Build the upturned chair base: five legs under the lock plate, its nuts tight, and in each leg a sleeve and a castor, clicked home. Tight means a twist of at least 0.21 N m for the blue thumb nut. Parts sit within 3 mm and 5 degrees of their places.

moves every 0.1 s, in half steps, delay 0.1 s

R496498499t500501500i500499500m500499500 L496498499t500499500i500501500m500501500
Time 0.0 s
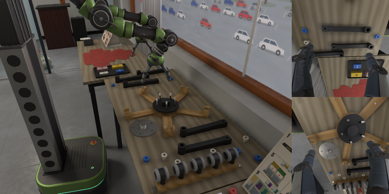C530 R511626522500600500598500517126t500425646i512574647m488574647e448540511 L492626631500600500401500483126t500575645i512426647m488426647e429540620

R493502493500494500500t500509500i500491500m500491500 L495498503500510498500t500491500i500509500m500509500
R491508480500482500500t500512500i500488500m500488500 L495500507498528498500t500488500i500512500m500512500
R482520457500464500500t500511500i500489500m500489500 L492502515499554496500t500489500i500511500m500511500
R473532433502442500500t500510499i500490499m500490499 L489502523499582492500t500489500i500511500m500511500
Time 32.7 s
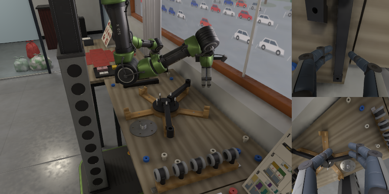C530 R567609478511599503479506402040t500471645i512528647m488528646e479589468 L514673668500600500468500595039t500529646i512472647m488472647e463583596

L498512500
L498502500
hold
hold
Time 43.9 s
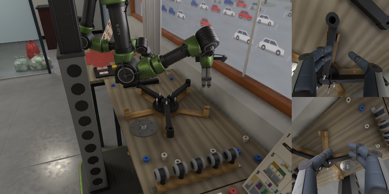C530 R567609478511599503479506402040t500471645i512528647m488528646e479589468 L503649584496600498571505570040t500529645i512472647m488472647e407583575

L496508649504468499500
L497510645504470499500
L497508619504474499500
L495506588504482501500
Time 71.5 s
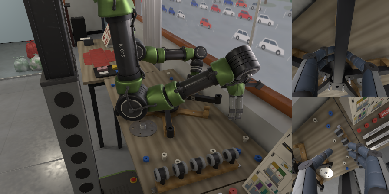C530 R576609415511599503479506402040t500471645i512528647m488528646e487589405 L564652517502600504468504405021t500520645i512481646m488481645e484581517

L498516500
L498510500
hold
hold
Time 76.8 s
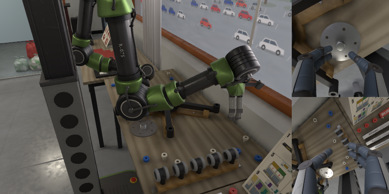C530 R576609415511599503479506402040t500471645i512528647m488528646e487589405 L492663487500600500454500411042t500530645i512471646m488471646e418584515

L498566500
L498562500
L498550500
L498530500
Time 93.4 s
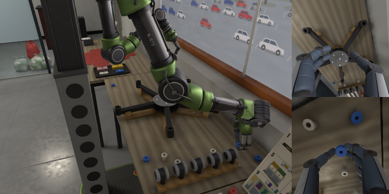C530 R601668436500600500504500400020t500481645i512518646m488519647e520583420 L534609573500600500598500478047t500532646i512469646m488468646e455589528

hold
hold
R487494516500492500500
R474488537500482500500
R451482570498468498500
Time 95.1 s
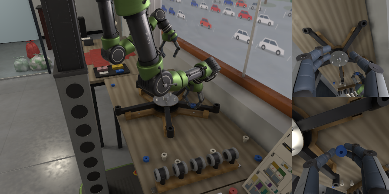C530 R557652500502600498589497455019t500482645i512517646m488518647e506586436 L534609573500600500598500478047t500532646i512469646m488468646e455589528

R410470628500436502500
R423480610500444502500
R439494586500454502500
R462514553500470502500
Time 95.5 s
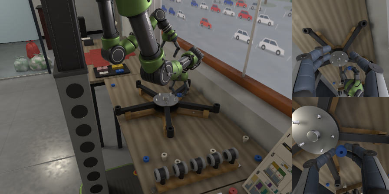C530 R543648521502600498599498489019t500482645i512517646m488518647e508582449 L534609574500600500598500478047t500532646i512469646m488468646e455589528

R480526525t500508498i500494498m500490496
R493522507
hold
R498502498m500491497
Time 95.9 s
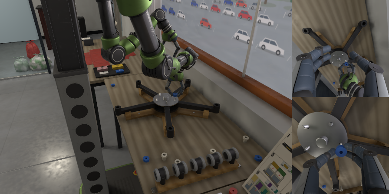C530 R539652526501600497600499499020t500481645i512517646m488518647e510579456 L534609574500600500598500478047t500532646i512469646m488468646e455589528

hold
hold
R500502500
R502506500
R502514500
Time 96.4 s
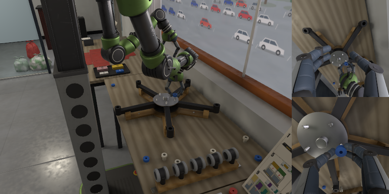C530 R539652526501600498600499499020t500481645i512517646m488518647e510579456 L534609574500600500598500478047t500532646i512469646m488468646e455589528

R500522498
R498528498
R499528496
R498520498
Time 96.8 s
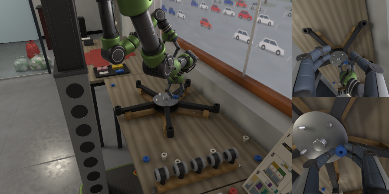C530 R539656526501600498600499499020t500481645i512517646m488518647e510578457 L534609573500600500598500478047t500532646i512469646m488468646e455589528

hold
hold
Rt500510497m500490497
Rt500512496i500493498m500489496
Rt500513495i500492497m500488496
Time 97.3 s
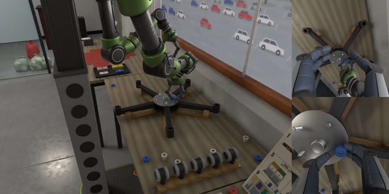C530 R539658526501600498600499499020t500481645i512517646m488518647e511578458 L534609573500600500598500478047t500532646i512469646m488468646e455589528

Rt500506498i500496499m500494498
Rt500499500i500500501m500500501
Rt500498500i500502500m500502500
Rt500497500i500503500m500503500
Rt500496500i500504499m500504499
Rt500493500i500507500m500507500
Ri500507500
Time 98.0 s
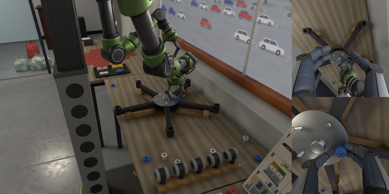C530 R539658526501600498600499499026t500478645i512520646m488521647e511578458 L534609574500600500598500478047t500532646i512469646m488468646e455589528

hold
Rt500499500
hold
R505496497
R515494496
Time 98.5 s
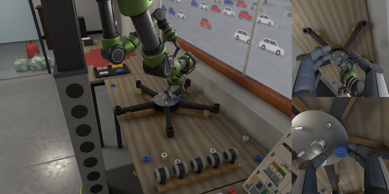C530 R539658526501600498600499499038t500472645i512527646m488527647e511578458 L534609573500600500598500478047t500532646i512469646m488468646e455589528

R522494503
R522496517
R526498528
R535498525t500502500
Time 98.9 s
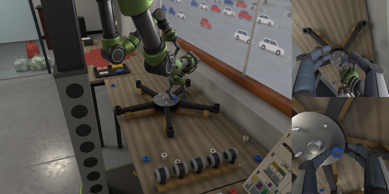C530 R542658527501600498600499499040t500470646i512527646m488527647e513576460 L534609573500600500598500478047t500532646i512469646m488468646e455589528

R545498513t500504500
R548498493
R541498472t500506499
R525500451t500506499
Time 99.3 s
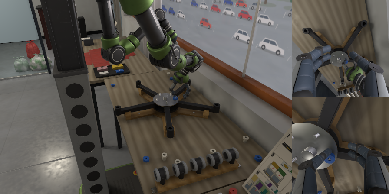C530 R549658531501600498600499499041t500469646i512527646m488527647e518571465 L534609574500600500598500478047t500532646i512469646m488468646e455589528

R500500443
R475500448
R457500465
R449502486t500496501
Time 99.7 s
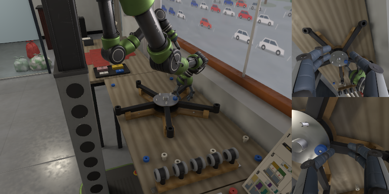C530 R551657523501600498600499498032t500478644i512527646m488527647e517575459 L535609573500600500598500478047t500532646i512469646m488468646e455589528

R452502509t500493502
R459502528t500490502
R474500543t500488502
R492498555t500488502
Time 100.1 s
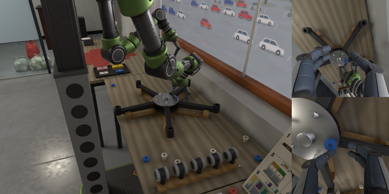C530 R544658521501600497600499499030t500479644i512527646m488527647e512578456 L535609573500600500598500478047t500532646i512469646m488468646e455589528

R513498550t500495501
R529498537t500499500
R540498514t500502500
R546498493t500505500
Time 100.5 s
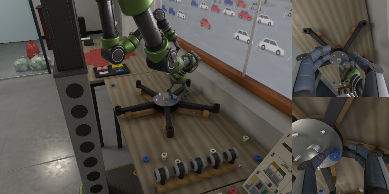C530 R544658530501600497600499499043t500466646i512527646m488527647e516574464 L534609574500600500598500478047t500532646i512469646m488468646e455589528

R539498471t500506499
R525498455t500507499
R502502444t500506499
R478502446
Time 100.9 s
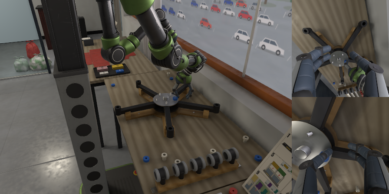C530 R552657529501600498600498498036t500473645i512527646m488527647e519572464 L534609574500600500598500478047t500532646i512469646m488468646e455589528

R459502460t500498500
R450502483t500495501
R449502505t500493501
R456500526t500491502
